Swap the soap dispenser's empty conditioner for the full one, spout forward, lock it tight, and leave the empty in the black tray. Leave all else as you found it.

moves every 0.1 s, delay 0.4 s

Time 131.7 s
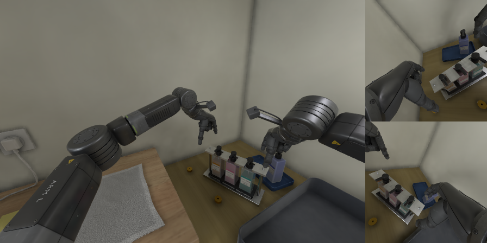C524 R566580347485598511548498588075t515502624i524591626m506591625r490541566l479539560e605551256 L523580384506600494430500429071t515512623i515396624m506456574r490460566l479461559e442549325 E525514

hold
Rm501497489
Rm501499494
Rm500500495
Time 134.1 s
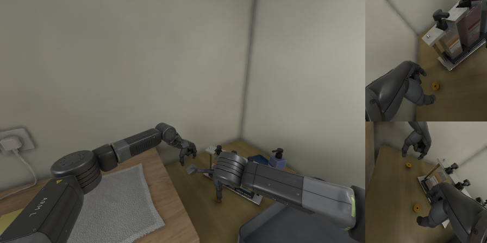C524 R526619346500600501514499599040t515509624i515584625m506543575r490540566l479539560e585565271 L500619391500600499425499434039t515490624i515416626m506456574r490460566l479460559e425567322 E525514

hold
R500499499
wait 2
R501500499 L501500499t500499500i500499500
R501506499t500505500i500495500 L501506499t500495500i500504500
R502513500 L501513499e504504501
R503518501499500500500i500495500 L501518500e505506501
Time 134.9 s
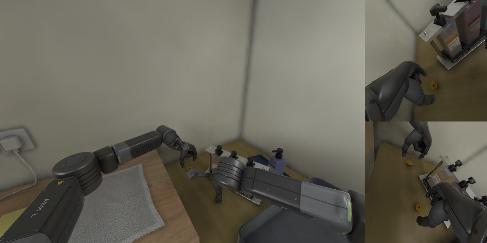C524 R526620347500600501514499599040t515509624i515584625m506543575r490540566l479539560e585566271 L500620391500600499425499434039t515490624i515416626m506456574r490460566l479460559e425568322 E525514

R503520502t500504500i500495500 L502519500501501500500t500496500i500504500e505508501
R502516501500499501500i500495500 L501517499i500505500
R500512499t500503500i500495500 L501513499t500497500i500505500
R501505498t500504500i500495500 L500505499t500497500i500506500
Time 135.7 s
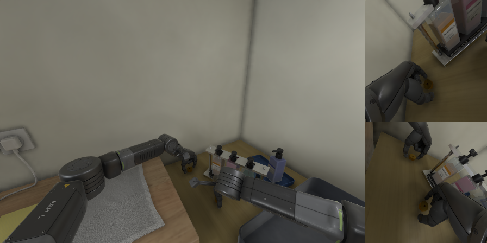C524 R527631348499600500513500599028t515516624i515575626m506543575r490540566l479539560e584572271 L500631392500600500424500435028t515483624i515424626m506456574r490460566l479460559e426572322 E525514

Rt500504500i500494500 Lt500496500i500507500
Rt500504500i500494500 Lt500496500i500507500
Rt500505500i500494500 Lt500495500i500508499
Rt500505500 Lt500498500i500505499
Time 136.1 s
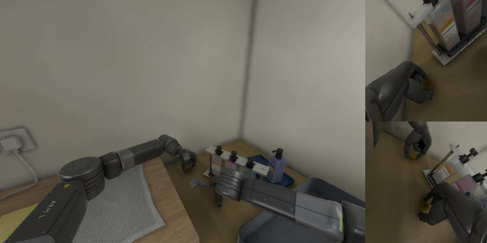C524 R527631348499600500513500599020t515521624i515569626m506543574r490540566l479539560e584572271 L500631392500600500424500435020t515479624i515431626m506456574r490460566l479460559e426572323 E525514

Rt500505499i500494498m500500499r500500499 Lt501492498i502509497m500500499r500500499l500500499
Rt501510497i502489496m500500497r500500497l500501498 Lt501486496i502513495m500500497r500500497l500500497
Rt501515496i503485495l501500497 Lt501484496i502514495l501500497
R500497499m500500497r500500497l501501497 L501497498t502483496i502514495m500500497r500500497
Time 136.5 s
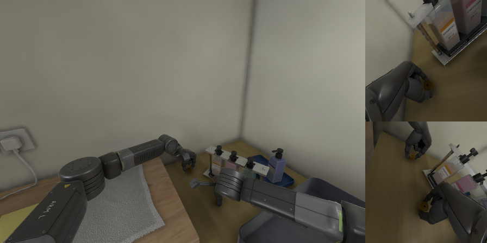C524 R527631348499600500513500599014t515524625i515564626m506543574r490540566l479539560e584572271 L500631392500600500424500435015t515476625i515437626m506456574r490460566l479460559e426572323 E525514

R500487499t501516496m500500497r500500497l501501497 L501489498m500500497r500500497l501499498
R500474499i501486495m500500497r500500497 L500478499m500500497l500500498
R501457499t501515496m500500497r500500497l500500498 L500463499t502484496m500500497r500500497l500500498
R501445498i502485495m500500497r500500497l500500498 L501452498m500500497r500500497l500500498
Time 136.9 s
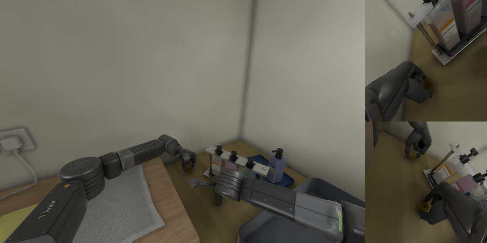C524 R527631348499600500513500599013t515525624i516562625m506543572r490540564l479539558e584572271 L500631392500600500424500435013t515476624i515439625m506456572r490460563l479460557e426572322 E525514

R502437498e499471500 L501444498e502476501
R504438497m500500497r500501497l500501498e499472499 L501443498t502485496m500500497r500499498l500499498e503475501
R513442492e508473494 L503443495e504476500
R526447487m500500497l500501498 L507446489m500500497r500499498l500499498e505478500
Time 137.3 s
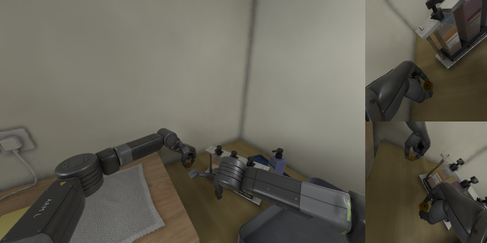C524 R527618347499600500513500599013t515525624i515562625m506544569r490540560l479540555e585567271 L500621392500600500424500435013t515475624i515439625m506456568r490460560l479460554e425569322 E525514

R540456486r499501499 L515450480e506479500
R550468489 L524459475e509482500
R557480500m500501499r499501499l500501499 L537471484m500499499r499498499e526485504
R559487511 L546480497e542487506
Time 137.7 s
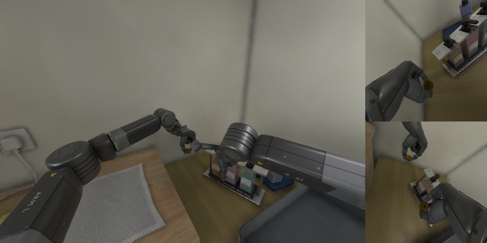C524 R533591345500600500513500599013t515526624i516562625m506544565r491541557l479541552e590552268 L502595390500600500424500434013t515475624i515439625m506456565r490459558l478459552e426557322 E525514

R553493516 L545489505
R545496515 L537494507
R528502508 L522501504
R513507502 L509507501
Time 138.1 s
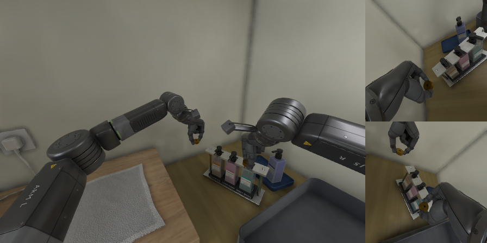C524 R555581346499600500513500599013t515526624i516562625m506544563r490542556l478542551e601549260 L515582385500600500424500435013t515475624i515439625m507455563r490458556l478459551e435550324 E525514

R503506500
L500502499
hold
hold
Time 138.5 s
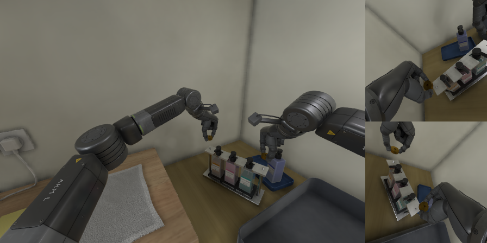C524 R568582350499600500513501599013t515526624i516562625m506545563r490542556l478542551e602550258 L525582387499600500424499435014t515475624i515439625m507455563r490458556l478459551e446549325 E525514

hold
hold
hold
hold
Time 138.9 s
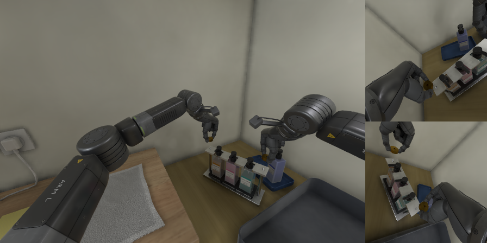C524 R568583350499600500513500599013t515526624i516562625m506545563r490542556l478542551e603551258 L526584387500600500424500435014t515475624i515439625m507455563r490458556l478459551e446550325 E525514

hold
R499499498 L499499499
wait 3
R500508500 L501507499
R499517501 L501516500
R499520501 L501519500
R499515500 L500515500
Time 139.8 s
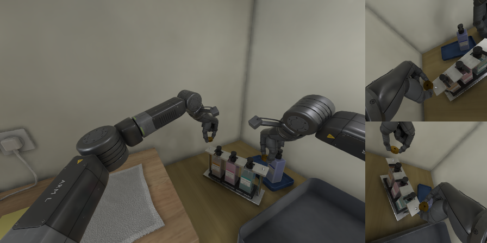C524 R568583350499600500513500599013t515526624i516562625m506545563r490542556l478542551e603552258 L526584387500600500424500435014t515475624i515439625m507455563r490458556l478459551e446550325 E525514

R500508498 L500507499
hold
L500498498
hold
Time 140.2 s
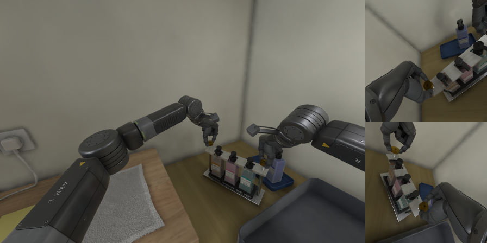C524 R567591351499600500513500599013t515526624i516562625m506545563r490542556l478542551e604555258 L526591387500600500424500435014t515475624i515439625m507455563r490458556l478459551e446554325 E525514

hold
R500501499 L500501499
R499503499 L500503499
R500505499 L500505498
R500504499 L500504498
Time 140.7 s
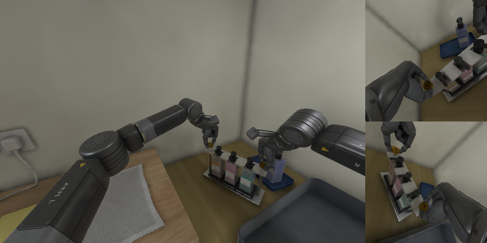C524 R568592350499600500513500599013t515526624i516562625m506545563r490542556l478542551e604556258 L526592388500600500424500435014t515475624i515439625m507455563r490458556l478459551e446554326 E525514

Lt502484496i502514496
Rt502515496r500501500
hold
hold
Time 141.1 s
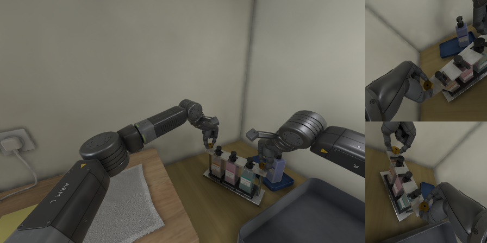C524 R568593351499600500513500599013t515526624i516562625m506545563r490542556l478542551e604556258 L526593388500600500424500435013t515475624i515438625m507455563r490458556l478459551e446555326 E525514

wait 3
L500497499
hold
hold
Rt501509498i501491497 Lt501491498i501509497
Rt500502500i500498500 Lt500498500i500502500
R499499498500501499500t500499500i500501500 L499497498500499500500t500501500i500499500
Rt500498500i500501500 Lt500501500i500498500
